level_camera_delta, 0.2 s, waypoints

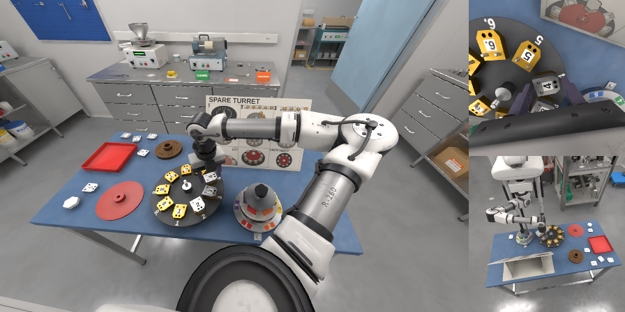R -91 480 357, 0 100 0, 91 0 42, 58. Base. Head 8 46. Camera 554, 0 72 69, 100 0 0

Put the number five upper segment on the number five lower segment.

R496476500 B500500500
